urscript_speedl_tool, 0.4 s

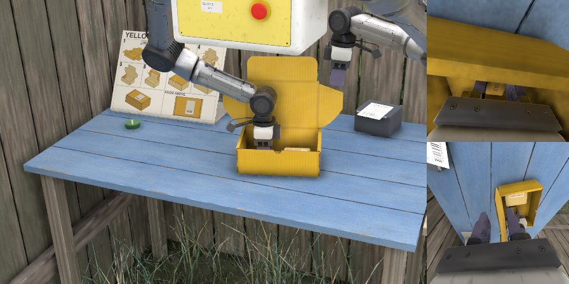R 329 628 1678, -10 99 2, -17 0 -99, 32. L 116 852 1657, 0 100 0, 17 -1 98, 35. Base. Camera 871, -2 44 90, 100 5 0

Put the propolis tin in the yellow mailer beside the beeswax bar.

speedl(in_tool([0.000, 0.000, 0.000, 0.00, 0.00, 0.00]), a=5) # right
rq_move(167) # right
speedl(in_tool([-0.002, 0.000, 0.002, 0.01, 0.00, 0.00]), a=5) # left
rq_move(129) # left
set_base([0.000, 0.000, 0.000])
